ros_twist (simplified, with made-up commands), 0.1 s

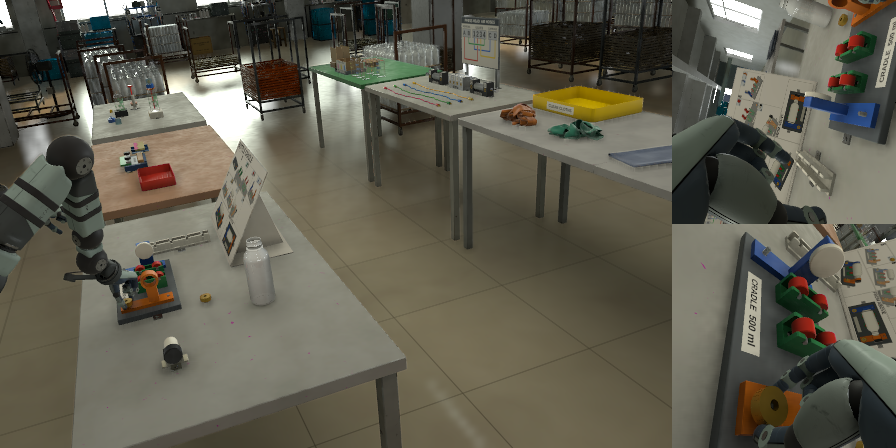R 434 -155 40, 0 0 -100, 96 27 0, 17, tips 8 18 104, 14 58 105, 6 38 52, -9 36 47. L 524 156 173, 47 -5 -88, -43 86 -28, 30, tips 13 -10 105, 13 -68 105, 5 -36 62, -8 -34 55. Base. Camera -423 -1373 794, 78 49 -40, 49 -86 -10

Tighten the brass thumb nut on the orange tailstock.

right_twist: {linear: {x: -0.003, y: -0.001, z: 0.012}, angular: {x: -0.01, y: 0.00, z: 0.03}}
right_gripper: {position: 0.026}
right_thumb: {thumb_x: 0.016, thumb_y: -0.042, thumb_z: 0.001}
right_index: {index_x: -0.005, index_y: 0.040, index_z: 0.000}
right_middle: {middle_x: 0.000, middle_y: -0.010, middle_z: 0.030}
right_ring: {ring_x: 0.000, ring_y: -0.005, ring_z: 0.020}
left_twist: {linear: {x: 0.000, y: 0.000, z: 0.000}, angular: {x: 0.00, y: 0.00, z: 0.00}}
left_gripper: {position: 0.030}
left_thumb: {thumb_x: 0.000, thumb_y: 0.000, thumb_z: 0.000}
left_index: {index_x: 0.000, index_y: 0.000, index_z: 0.000}
left_middle: {middle_x: 0.000, middle_y: 0.000, middle_z: 0.000}
left_ring: {ring_x: 0.000, ring_y: 0.000, ring_z: 0.000}
cmd_vel: {linear: {x: 0.000, y: 0.000}, angular: {z: 0.00}}
